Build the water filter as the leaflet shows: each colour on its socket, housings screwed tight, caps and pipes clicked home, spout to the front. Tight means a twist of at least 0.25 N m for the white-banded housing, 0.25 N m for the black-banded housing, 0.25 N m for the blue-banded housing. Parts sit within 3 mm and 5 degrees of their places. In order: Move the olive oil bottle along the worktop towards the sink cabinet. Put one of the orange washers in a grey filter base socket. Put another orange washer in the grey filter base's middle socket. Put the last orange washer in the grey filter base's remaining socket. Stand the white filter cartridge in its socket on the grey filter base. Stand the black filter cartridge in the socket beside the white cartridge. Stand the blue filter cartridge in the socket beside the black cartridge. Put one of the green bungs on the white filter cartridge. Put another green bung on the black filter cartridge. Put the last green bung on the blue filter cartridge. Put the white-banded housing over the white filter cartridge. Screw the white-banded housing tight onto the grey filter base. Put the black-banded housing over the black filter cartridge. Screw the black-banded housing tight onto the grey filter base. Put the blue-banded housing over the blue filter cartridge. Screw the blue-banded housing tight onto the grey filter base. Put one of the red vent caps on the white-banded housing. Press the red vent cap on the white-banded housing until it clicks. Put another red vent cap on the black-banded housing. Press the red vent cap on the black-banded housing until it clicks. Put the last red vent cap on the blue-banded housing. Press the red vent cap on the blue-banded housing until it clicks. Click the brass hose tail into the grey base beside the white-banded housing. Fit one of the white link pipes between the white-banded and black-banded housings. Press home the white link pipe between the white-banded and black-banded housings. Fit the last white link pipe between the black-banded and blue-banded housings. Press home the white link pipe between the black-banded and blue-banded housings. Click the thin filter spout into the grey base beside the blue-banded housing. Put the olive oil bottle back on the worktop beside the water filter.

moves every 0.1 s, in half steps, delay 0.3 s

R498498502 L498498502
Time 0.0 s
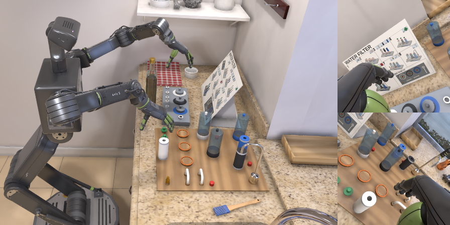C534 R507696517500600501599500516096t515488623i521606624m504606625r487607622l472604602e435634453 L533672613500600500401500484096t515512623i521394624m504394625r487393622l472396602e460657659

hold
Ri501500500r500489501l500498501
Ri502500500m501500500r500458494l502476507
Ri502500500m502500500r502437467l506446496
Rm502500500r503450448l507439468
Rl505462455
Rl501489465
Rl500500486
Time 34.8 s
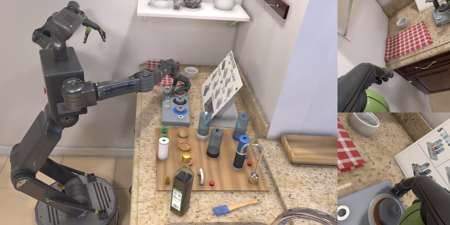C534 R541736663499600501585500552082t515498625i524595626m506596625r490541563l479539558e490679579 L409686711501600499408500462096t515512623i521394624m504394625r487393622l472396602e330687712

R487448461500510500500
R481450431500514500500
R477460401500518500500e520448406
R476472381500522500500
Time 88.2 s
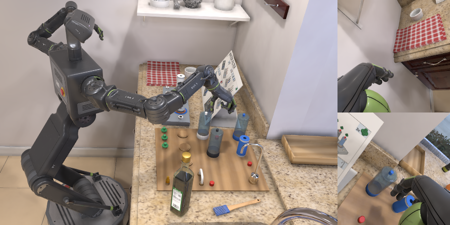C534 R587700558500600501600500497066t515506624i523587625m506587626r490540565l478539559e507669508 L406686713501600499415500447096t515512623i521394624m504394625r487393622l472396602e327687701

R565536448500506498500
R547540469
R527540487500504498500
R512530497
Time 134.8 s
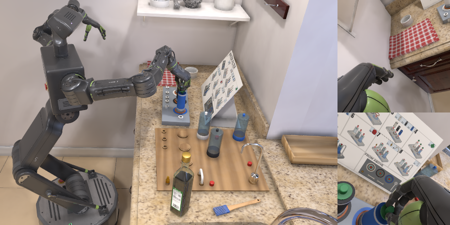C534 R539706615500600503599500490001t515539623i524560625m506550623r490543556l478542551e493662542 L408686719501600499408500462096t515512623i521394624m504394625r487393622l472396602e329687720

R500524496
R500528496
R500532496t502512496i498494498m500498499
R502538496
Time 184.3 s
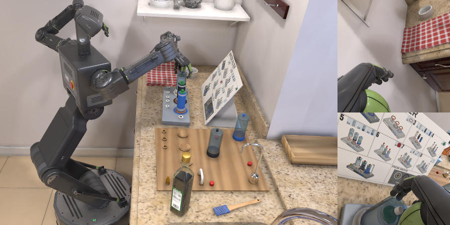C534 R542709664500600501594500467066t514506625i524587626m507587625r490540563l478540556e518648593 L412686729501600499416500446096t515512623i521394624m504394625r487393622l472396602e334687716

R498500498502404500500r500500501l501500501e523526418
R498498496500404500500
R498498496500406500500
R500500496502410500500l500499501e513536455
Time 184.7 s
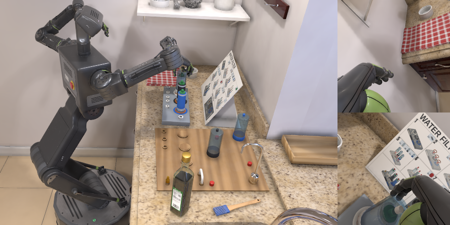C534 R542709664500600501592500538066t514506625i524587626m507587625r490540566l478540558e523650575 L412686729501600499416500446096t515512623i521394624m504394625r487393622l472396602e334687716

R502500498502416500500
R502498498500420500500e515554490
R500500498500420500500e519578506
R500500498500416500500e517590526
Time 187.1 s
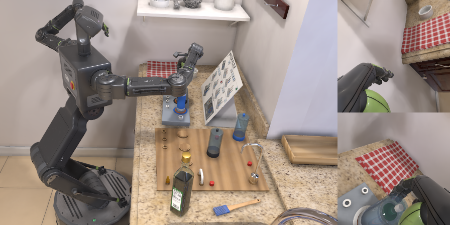C534 R542709663500600500484500599053t515514624i524582625m507581625r490540565l478539559e529672567 L412686729501600499416500446096t515512623i521394624m504394625r487393622l472396602e333687716

R500496498500572500500r500500497l500500498e493462509
R500496498500562500500r500500497l500500498
R500496498500548500500
R500496496502538500500m500490498r500501497l500501498
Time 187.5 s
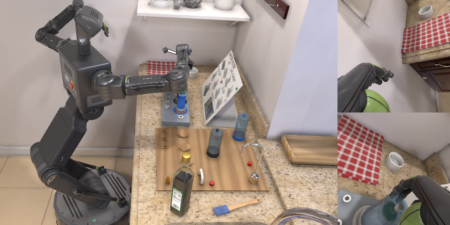C534 R542709663500600500545500589052t515514624i524581625m506580625r490540561l479540555e527665565 L412686729501600499416500446096t515512623i521394624m504394625r487393622l472396602e334687716

R500496496502534500500
R500496498500534500500
R500496498498534500500i499490499r499501499l500501499e493478525
R500494498500534500500
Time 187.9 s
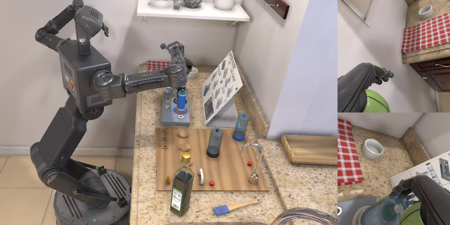C534 R542709663499600501573500569052t515513624i524580625m506579626r490541558l479540553e527661569 L412686730501600499416500446096t515512623i521394624m504394625r487393622l472396602e333687716

R500494498500534500500
R500494498500534498500r500502499
R500494498500534498500
R500494498500534500500
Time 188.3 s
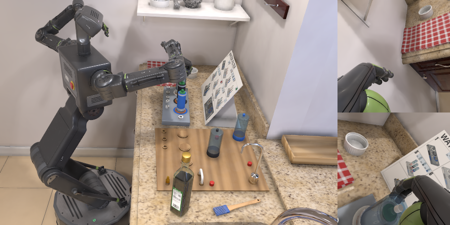C534 R542709663499600501588500548052t515513625i524580625m506579626r490541557l478541552e526658574 L412686730501600499416500446096t515512623i521394624m504394625r487393622l472396602e334687716

R500494498500534500500
R500494498500534500500
R500494498500534500500
R500494498500534500500e489484531
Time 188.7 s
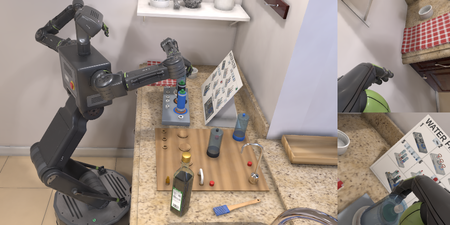C534 R542709663499600501597500524052t515513625i524580625m506579626r490543556l478541551e525657580 L412686729501600499416500446096t515512623i521394624m504394625r487393622l472396602e334687716

R502494496500534500500
R502494496500534500500e487486531
R502494496500534500500
R500494498500534498500
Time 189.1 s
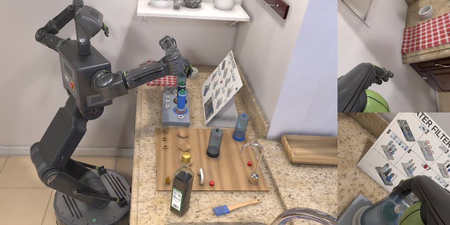C534 R542709663499600500600501498052t514513625i523580625m506579626r490543556l478541551e523655587 L412686729501600499416500446096t515512623i521394624m504394625r487393622l472396602e333687716

R502494498500534500500
R502494496500534500500
R500494496500534500500
R500494496500534500500
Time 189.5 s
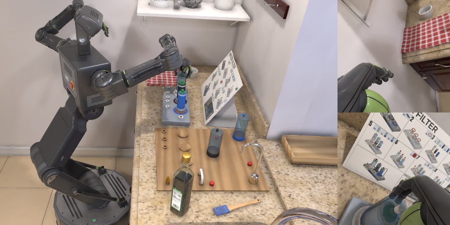C534 R542709663500600500596500473052t514513624i523579625m506579626r490543556l478541551e520654594 L412686729501600499416500446096t515512623i521394624m504394625r487393622l472396602e334687716

R502494496500534500500
R502494496500534500500
R500494496500536500500t506522497i499492499m500490497l500500499e483496530
R500494496500536500500e478488532
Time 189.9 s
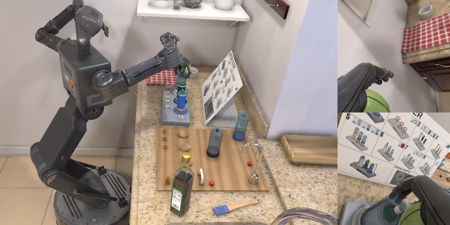C534 R542709663500600501586501450052t512512624i524579626m506579626r490543556l478541551e518656600 L412686730501600499416500446096t515512623i521394624m504394625r487393622l472396602e334687716

R501494494500536500500t510522497e478488532
R501492494500532500500
R501494494500522500500t514522497i498492499e486494521
R500498496500494500500t516523497e500498498
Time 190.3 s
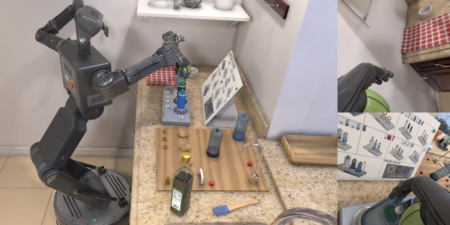C534 R542710664500600501571501430052t508513624i524578626m507580626r490543556l478542551e515655606 L412686730501600499416500446096t515512623i521394624m504394625r487393622l472396602e333687716

hold
hold
hold
Rt513523497i497491499
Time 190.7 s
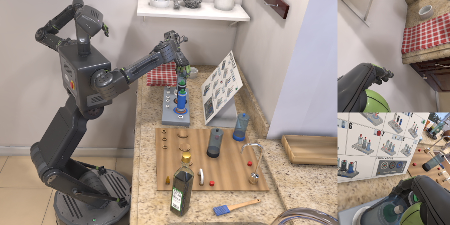C534 R542709663500600500567500426052t511513624i525579626m506579625r490543556l478541551e515654606 L412686729501600499416500446096t515512623i521394624m504394625r487393622l472396602e333687716

hold
Rt514522496
Rt512519497i497491499m499491498
Rt505508500i499496500m500496500
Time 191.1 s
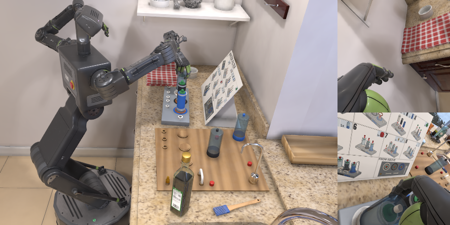C534 R542709663500600500568500427052t512513625i525580626m506579625r490543556l478541551e515654606 L412686729501600499416500446096t515512623i521394624m504394625r487393622l472396602e333687716

Rt499499500i500501500m500501500
Rt499497500i500502500m500503500
Rt500495500i500504500m500504500
Rt502486500i499513500m500514500r500498503l501499503
R498498498t503487500i499514500r500499503l500499503
Rt503492499i499509499r500498507l501498506
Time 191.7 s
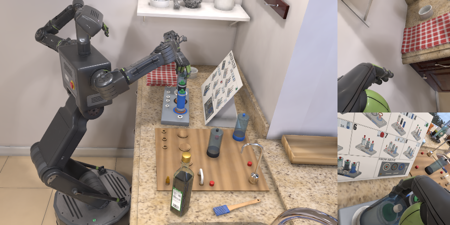C534 R542709663500600500567500426056t511511625i525582626m506582626r490543556l478541551e514654606 L412686730501600499416500446096t515512623i521394624m504394625r487393622l472396602e333687716

Ri500502499r500500504l500499503
Rt501500500i500499500r500500502
R498496496r500500502l500500502
R498478496
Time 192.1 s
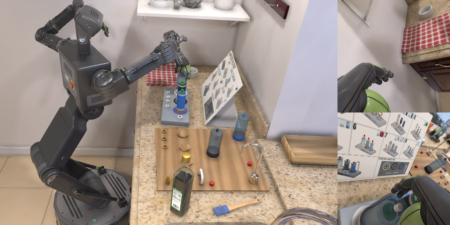C534 R542709663500600500567501426082t514498624i524596625m506595626r490541561l478539555e514654607 L412686729501600499416500446096t515512623i521394624m504394625r487393622l472396602e333687716

R500454496r500500502e488476501
R500440496500498500500r500500502l501500502e480460502
R498434496500494500500e478458498
R502442486502488500500r500499501
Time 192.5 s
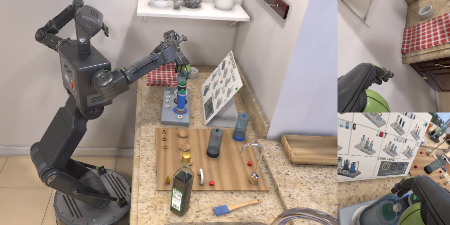C534 R542706663500600500567501426082t515498624i524595626m506595626r490541564l478539558e513652607 L412686730501600499416500446096t515512623i521394624m504394625r487393622l472396602e333687716

R507460471502480500500r500499501
R516476443500470500500
R523484416500460500500
R525490396500450500500
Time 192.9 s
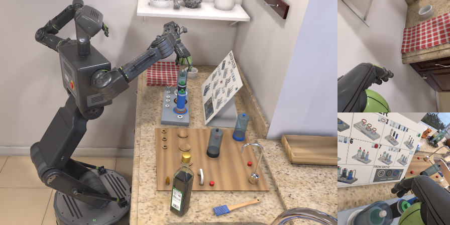C534 R542694662500600501572501430082t515498624i524595626m506595626r490541565l479539559e512644601 L412686730501600499416500446096t515512623i521394624m504394625r487393622l472396602e334687716

R526494386500444500500
R529498380500442500500
R529502380500442500500
R529504380500440500500
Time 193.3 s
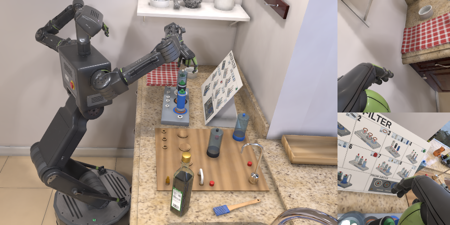C534 R547691643500600501591500458082t515498624i524595626m506595626r490540566l479539559e519642572 L412686729501600499416500446096t515512623i521394624m504394625r487393622l472396602e334687716

R529504382500442500500
R529506380500442500500e457570357
R529506378500442500500
R529508380500442500500
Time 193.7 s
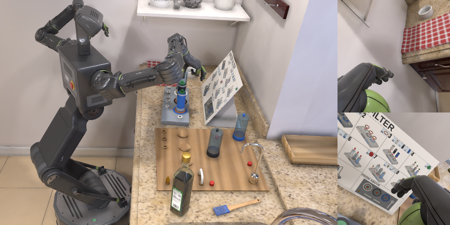C534 R554692618500600501600500501082t515498624i524595626m506595626r490540566l479539559e517653536 L412686729501600499416500446096t515512623i521394624m504394625r487393622l472396602e333687716

R531508381500440500500
R531510383498440500500
R531510383498442500500
R531510385498442500500
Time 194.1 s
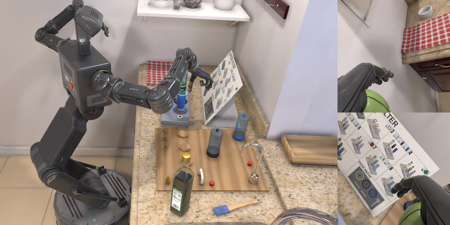C534 R561693592500600502590499544082t515498624i524595626m506595626r490540566l479539559e505670512 L412686729501600499416500446096t515512623i521394624m504394625r487393622l472396602e333687716

R531512383498440500500
R531514385500440500500
R530516387500440500500
R527516400498446498500
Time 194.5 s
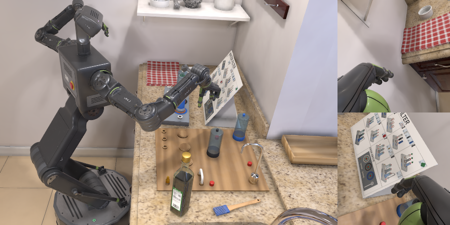C534 R567696566500600502562499578082t515498624i524595626m506595626r490540566l479539559e498678506 L412686729501600499416500446096t515512623i521394624m504394625r487393622l472396602e333687716

R521516416498456498500
R514518443498466500500e523476527
R507518471498478500500
R503510486498488498500
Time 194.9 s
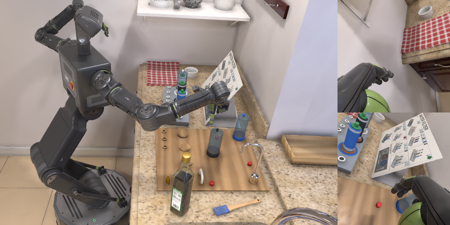C534 R574699542500600502525498597082t515498624i524595626m506595626r490540566l479539559e502675509 L412686729501600500416500446096t515512623i521394624m504394625r487393622l472396602e333687716

hold
hold
hold
hold
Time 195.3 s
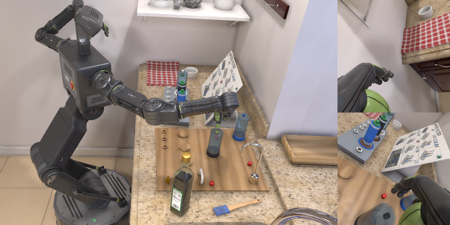C534 R575703536500600502511498599082t515498624i524595626m506595626r490540566l479539559e505673512 L412686729501600499416500446096t515512623i521394624m504394625r487393622l472396602e333687716

R500498504
hold
R500498504
hold
hold
